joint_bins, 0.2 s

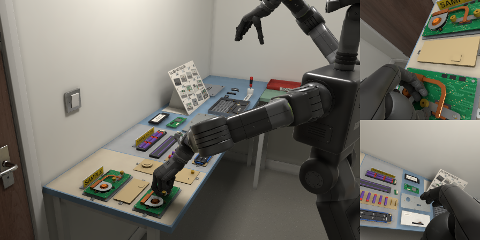R joints 128 15 -72 92 -88 108 -102, 370 7 551, 0 0 -100, 100 0 0, 96, tips 15 -12 123, 21 106 124, 4 106 125, -13 107 122, -28 104 102. L joints 67 75 -99 111 37 -80 121, 373 464 38, 0 -1 -100, -36 -93 1, 18, tips 15 -30 124, 24 -63 125, 6 -63 125, -10 -41 66, -21 -39 59. Torso joints 387. Base. Camera -378 1147 725, 65 -66 -37, -70 -71 3

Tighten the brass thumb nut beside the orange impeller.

128 128 128 128 128 128 128 255 128 128 128 128 128 128 128 128 128 128 128 128 128 128 128 126 107 142 101 167 90 182 48 128 128 128 128 128 128 128 128 128 128 128 128 128 128 128 128 128 128 128
